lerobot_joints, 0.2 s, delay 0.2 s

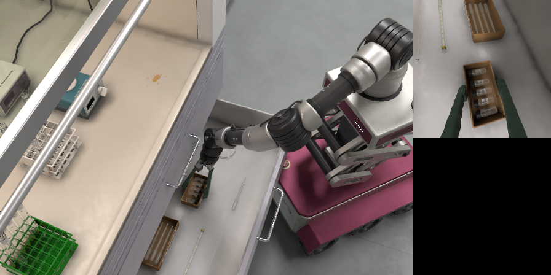R joints -16 103 -49 73 -50 -51 47, 664 -81 25, 43 18 -89, 66 -73 17, 72. Torso joints 65. Camera 953 710 1673, -22 -50 -84, -91 41 -1
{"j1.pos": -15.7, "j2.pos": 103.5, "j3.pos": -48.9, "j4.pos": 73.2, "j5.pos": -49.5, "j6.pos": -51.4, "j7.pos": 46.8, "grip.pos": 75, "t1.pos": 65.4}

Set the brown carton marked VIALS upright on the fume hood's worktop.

{"j1.pos": -15.9, "j2.pos": 103.2, "j3.pos": -48.9, "j4.pos": 73.8, "j5.pos": -49.5, "j6.pos": -51.6, "j7.pos": 46.6, "grip.pos": 71, "t1.pos": 65.4}
